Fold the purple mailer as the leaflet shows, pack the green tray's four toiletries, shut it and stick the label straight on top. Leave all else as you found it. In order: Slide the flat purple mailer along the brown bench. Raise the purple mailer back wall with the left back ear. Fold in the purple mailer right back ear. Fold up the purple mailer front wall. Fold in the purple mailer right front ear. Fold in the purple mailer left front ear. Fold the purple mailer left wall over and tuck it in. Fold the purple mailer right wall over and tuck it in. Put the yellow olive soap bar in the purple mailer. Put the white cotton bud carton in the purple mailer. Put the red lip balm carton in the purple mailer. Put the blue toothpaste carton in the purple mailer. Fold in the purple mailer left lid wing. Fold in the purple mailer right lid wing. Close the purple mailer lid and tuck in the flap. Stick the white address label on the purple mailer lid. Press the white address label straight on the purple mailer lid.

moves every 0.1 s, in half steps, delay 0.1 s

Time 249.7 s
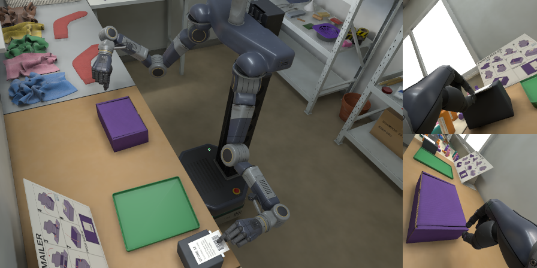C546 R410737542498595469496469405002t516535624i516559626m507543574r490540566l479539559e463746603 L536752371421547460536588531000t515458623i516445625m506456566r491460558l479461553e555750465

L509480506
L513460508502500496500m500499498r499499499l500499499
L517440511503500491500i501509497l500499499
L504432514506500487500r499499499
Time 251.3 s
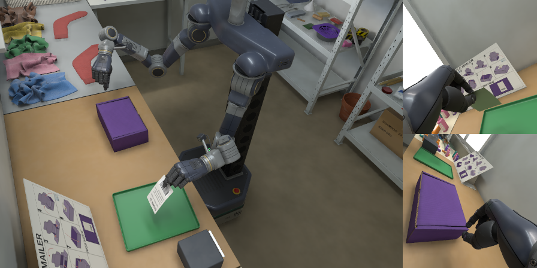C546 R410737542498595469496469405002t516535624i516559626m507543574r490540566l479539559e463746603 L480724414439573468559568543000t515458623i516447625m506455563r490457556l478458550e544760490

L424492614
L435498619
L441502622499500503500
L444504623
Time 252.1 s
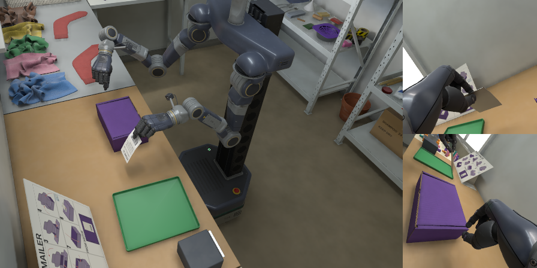C546 R410737543499595469496469405002t516535624i516559626m507543574r490540566l479539559e463746603 L452725467437571467557570542000t515458623i516447625m506455563r490457556l478458550e553763505

L447504623499500503500
L446504622498500504500
L447502620
L451502611499500503500
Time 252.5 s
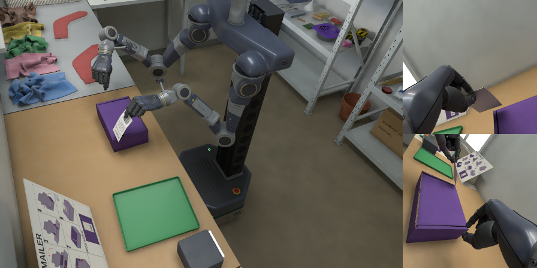C546 R410737543498595469496469405002t516535624i516559626m507543574r490540566l479539559e463746603 L440726494436569467556572541000t515458623i516447625m506455563r490457556l478458550e544762506

L458502597499500503500t502492497
L465502582499500503500
L471500569499500503500
L480500549
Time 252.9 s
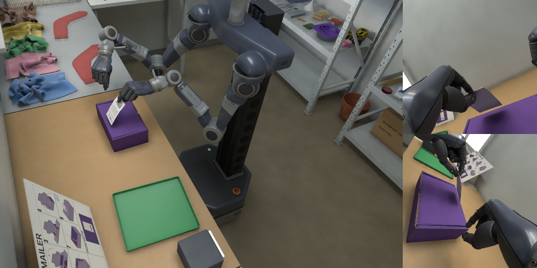C546 R410737543498595469496469405002t516535624i516559626m507543574r490540566l479539559e463746603 L431726513434567466554574541000t515458623i516447625m506455563r490457556l478458550e534759509

L493500522
hold
hold
hold
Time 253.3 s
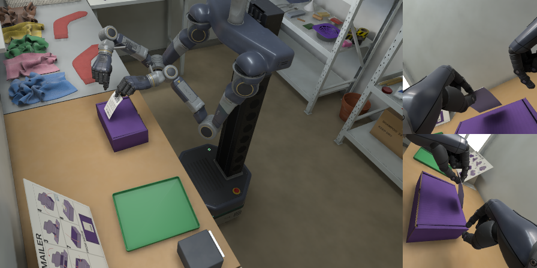C546 R410737543499595469496469405002t516535624i516559626m507543574r490540566l479539559e463746603 L430726516434567466554574541000t515458623i516447625m506455563r490457556l478458550e532759510

hold
L502500496
L504500495
hold
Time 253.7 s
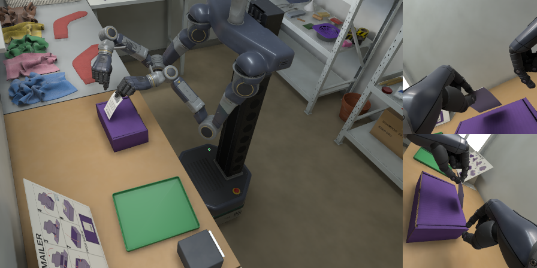C546 R410737543499595469496469405002t516535624i516559626m507543574r490540566l479539559e463746603 L430726516434567466554574541000t515458623i516447625m506455563r490457556l478458550e532759510

hold
hold
L506516501
L509532503500498500500
L517540508
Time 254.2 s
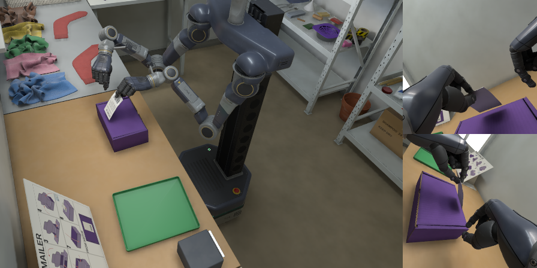C546 R410737543499595469496469405002t516535624i516559626m507543574r490540566l479539559e463746603 L431730516435567466554573541000t515458623i516447625m506455563r490457556l478458550e535760510

L525538512
L527538511
L524536511
L520534509
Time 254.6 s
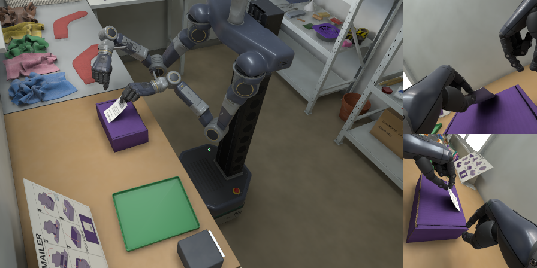C546 R410737543499595469496469405002t516535624i516559626m507543574r490540566l479539559e463746603 L436739518435567465554574541000t515458623i516447625m506455563r490457556l478458550e542762509

L516532506
L513530506
L510526505
L507516503
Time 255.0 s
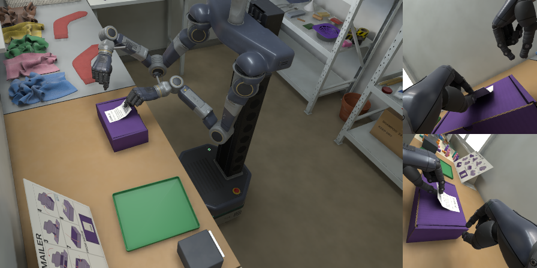C546 R410737543499595469496469405002t516535624i516559626m507543574r490540566l479539559e463746603 L438745520435567465554574541000t515458623i516447625m506455563r490457556l478458550e546763508

hold
hold
hold
hold
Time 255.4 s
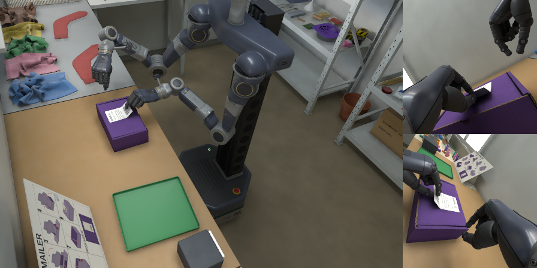C546 R410737543499595469496469405002t516535624i516559626m507543574r490540566l479539559e463746603 L438746520435567465554574541000t515458623i516447625m506455563r490457556l478458550e547763508

hold
L503496501
hold
hold
hold
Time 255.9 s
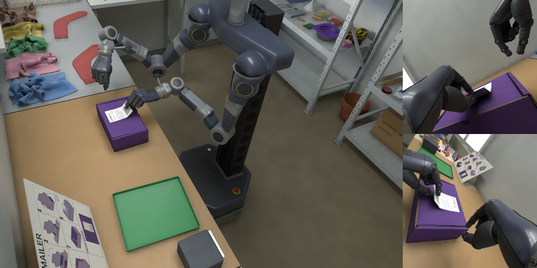C546 R410737543499595469496469405002t516535624i516559626m507543574r490540566l479539559e463746603 L438746520435567465554574541000t515458623i516447625m506455563r490457556l478458550e546763508

R507502478507500500500
R514504455512498500500
R520508432516496499500
R525512417519496500500
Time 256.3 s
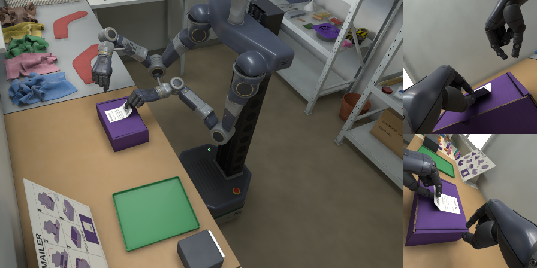C546 R412738537499597474496474403002t516535624i516559626m507543574r490540566l479539559e461744599 L438746520435567465554574541000t515458623i516447625m506455563r490457556l478458550e546763508

R526512409522498500500
R526512409522498500500
R524516420517496501500
R523520433513498501500
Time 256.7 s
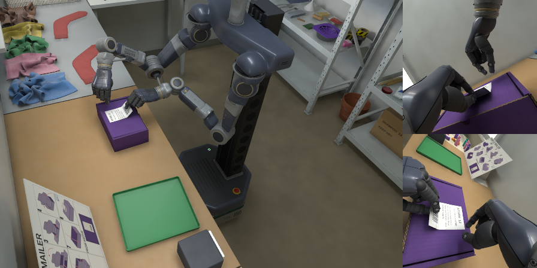C546 R418742516500600492499492400002t516535624i516559626m507543574r490540566l479539559e457739590 L438746520435567465554574541000t516458623i516447625m506455563r490457556l478458550e546763508

R520524451
R517528467503500501500
R511526483
R506522494
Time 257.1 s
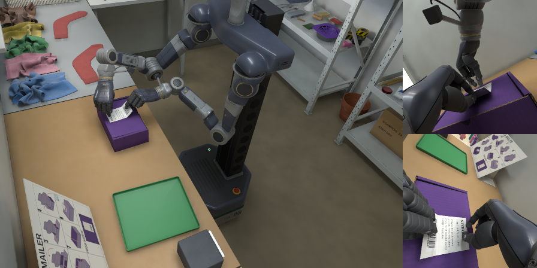C546 R421747508500600495499495400002t516535624i516559626m507543574r490540566l479539559e459739586 L438746520435567465554574541000t516458623i516447625m506455563r490457556l478458550e546763508

R503512501
hold
Rt500499500
hold
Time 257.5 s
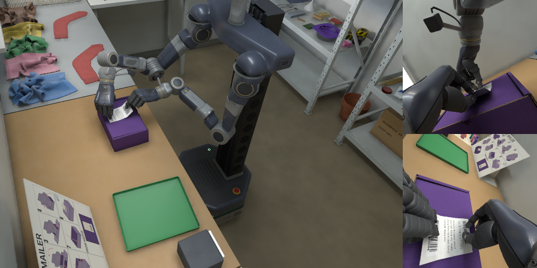C546 R421748508500600495499495400002t515535624i516559626m507543574r490540566l479539559e459739586 L438746520435567465554574541000t516458623i516447625m506455563r490457556l478458550e546763508

Lt502494498i501506498
Rt499499501 Lt500498499i500502499
Lt500501500i500499500
Lt500502500i500498500
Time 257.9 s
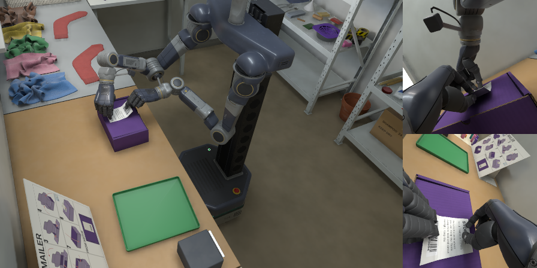C546 R421748508500600495499495400002t515535624i516559626m507543574r490540566l479539559e459739586 L438746520435567465554574541000t515458623i516446625m506455563r490457556l478458550e546763508

Lt500503500i499496500
Lt500504500i499496500
Lt500504500
hold
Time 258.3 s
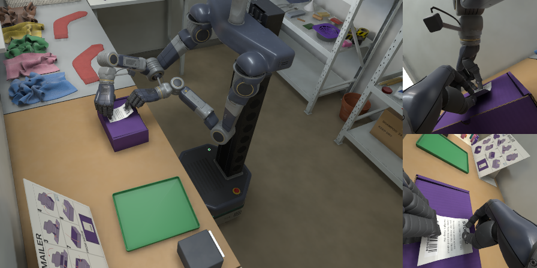C546 R421748508500600495499495400002t515535625i516559626m507543574r490540566l479539559e459739586 L438746520435567465554574541000t515463623i516442625m506455563r490457556l478458550e546763508

hold
Lt501501500
Rt499498500
hold
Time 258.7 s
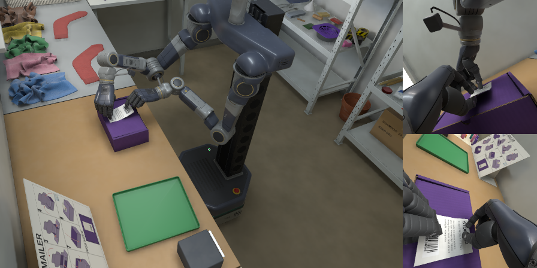C546 R421748508500600495499495400002t515535625i516559626m507543574r490540566l479539559e459739586 L438746520435567465554574541000t515464623i516442625m506455563r490457556l478458550e546763508

hold
hold
R501510502 L504500499
L518498495t501499500
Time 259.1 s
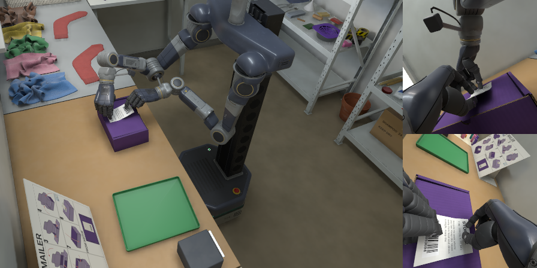C546 R421748508500600495499495400002t515534624i516559626m507543574r490540566l479539559e459739586 L438746520435567465554574541001t515464623i516442625m506455563r490457556l478458550e547763508

L536494489
L546490482
Rt495498501 L547486477t497500500
Rt495498501 L550474463500502500500
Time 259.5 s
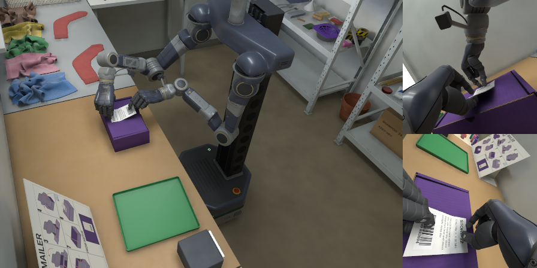C546 R421748508500600495499495400001t517535624i516559626m507543574r490540566l479539559e459739586 L445745517435567465554574541000t517463623i516442625m506455563r490457556l478458550e554764506

Rt495497501 L553466449501506494500t497500500
L547470433503516483500
R501508502t497496501 L540476426502526475500
R502498503t497495501 L533478430503532472500
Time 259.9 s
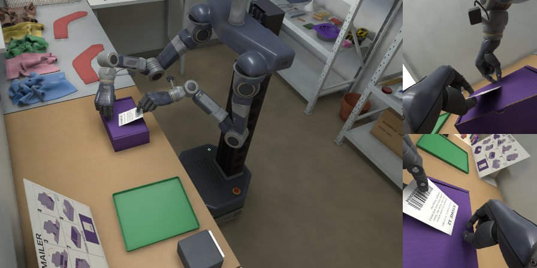C546 R421748508500600495499495400000t514536624i516559626m507543574r490540566l479539559e459740586 L457738503439575474566566536000t514463623i516442625m506455563r490457556l478458550e566763505

R505484508 L527480439504532473500
R515478512t499496501 L526482445504532473500t501500500
R528484517498498501500t502501500 L527482446503534472500
R538496521 L525482448503534472500t501499500
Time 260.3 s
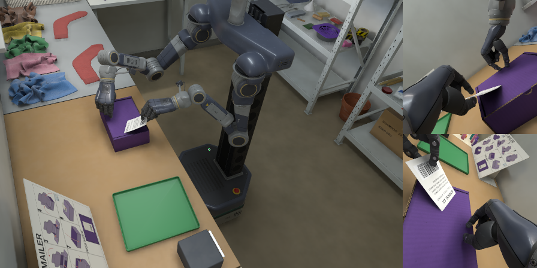C546 R424745510500600495500495400005t512532625i516559626m507543574r490540566l479539559e459740587 L463735490452587490585549520000t515464623i516442625m506455563r490457556l478458550e558764507

R533506517500500500500t503503499 L523486454502532477500
R522516512 L517490467501524483500
R514524507 L509494485501512490500
R508522505
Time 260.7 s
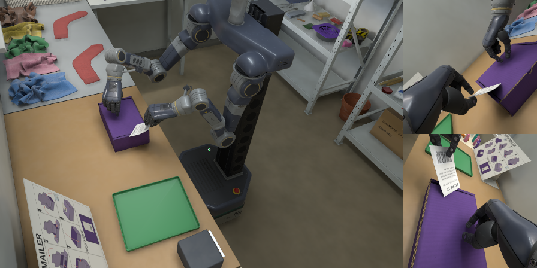C546 R429748512500600495500495400002t515535624i516559626m507543574r490540566l479539559e464745589 L466733483462593498592538505000t515463623i516442625m506455563r490457556l478458550e543762501

R504512502
R503512501 Lt500501500
Rt501498501
R503504501t501497501
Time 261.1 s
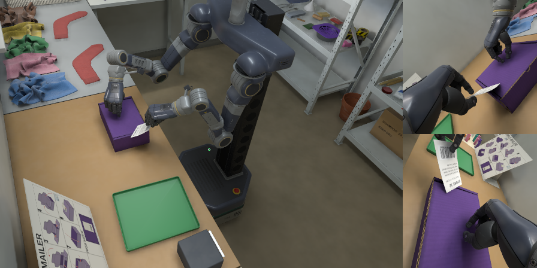C546 R429748513499600494500494400000t514536624i516559626m507543574r490540566l479539559e464745589 L467733483463593498593537505000t515463623i516442625m506455563r490457556l478458550e543762501

R506486501 Lt501500500
R513472506e489490502
R529474515e498500508
R538488521t500501500
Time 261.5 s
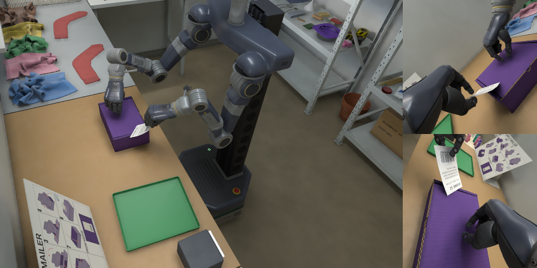C546 R431745514500600495500495400003t515534624i516559626m507543574r490540566l479539559e463744590 L466733483463593498593537505000t516463623i516442625m506455563r490457556l478458550e543762501

R535506518t500501500
R522518512 Lt500500499
R512528507
R507526503
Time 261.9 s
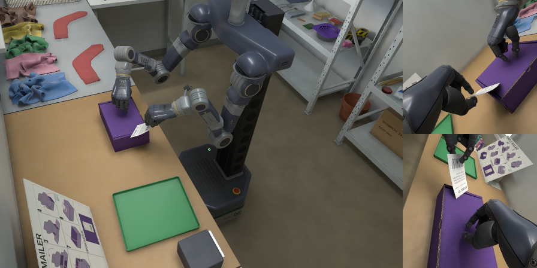C546 R437748517500600495500495400002t515534624i516559626m507543574r490540566l479539559e468749592 L466733483463593498593537505000t516463623i516442625m506455563r490457556l478458550e543762501

R503514501
hold
R502510499t500499500 Lt499500501
hold
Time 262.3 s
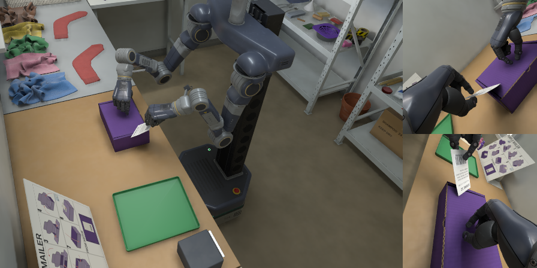C546 R437748517499600495500495400001t515535624i516559626m507543574r490540566l479539559e468749593 L467733483463593498593538505000t516463623i516442625m506455563r490457556l478458550e543762501

Rt500498501
hold
hold
Lt500498501i500502501m500501512r500503511l501503509
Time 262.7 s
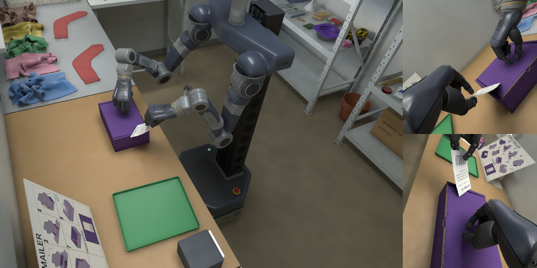C546 R437748517499600495500495400001t515535624i516559626m507543574r490540566l479539559e468749593 L466733483463593498593537505000t515463623i516442625m506455563r490457556l478458550e543762501

hold
Rt501497501 Lt500497501i501504501
Lt500502500i501506500r500500502
Lt500499500
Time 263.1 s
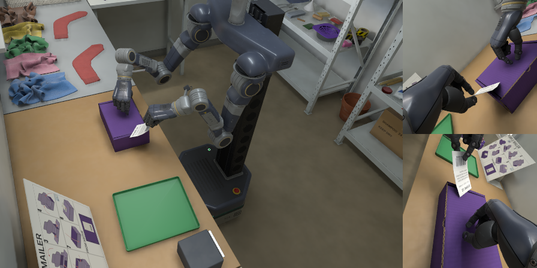C546 R437748517499600495500495400001t515535624i516559626m507543574r490540566l479539559e468749593 L466733483463593498593537505000t515461625i516445626m506456574r490460566l479461559e543762501

Lt500495498i500505497m500500499r500500499
Lt501490497i501507496m500500497r500500497l500499498
Lt501488496i502508496l501500497
Lt501491497m500500497r500500497l501500497
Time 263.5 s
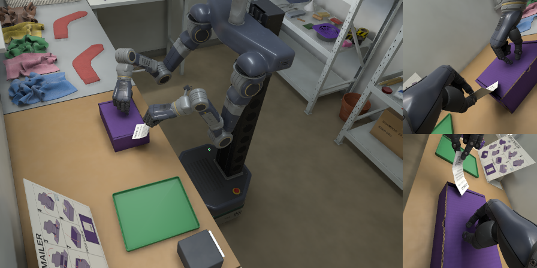C546 R437748517499600495500495400001t515535624i516559626m507543574r490540566l479539559e468749593 L466733483463593498593537505000t515459624i517448625m506456572r490460564l479461558e543762501

Rt501496501 Li502510496m500500497r500500497l501499497
Li501510496m500500497r500500497l501500498
Lm500500497r500500497l500500498
L503494501m500500497r500500497l500500498
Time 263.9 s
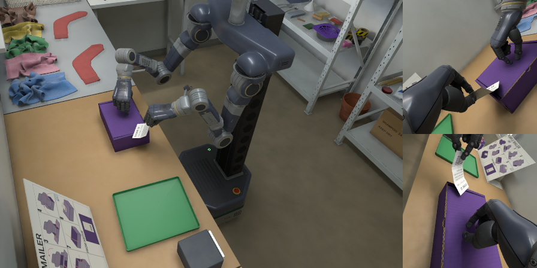C546 R437748517499600495500495400002t515535624i516559626m507543574r490540566l479539559e468749593 L466733483463593498593537505000t515459624i517448625m506456568r490460560l479461554e543762501

L503482501m500500497l500500498
L500474500
L500472500m500500497r500499498l500499499
L501472502
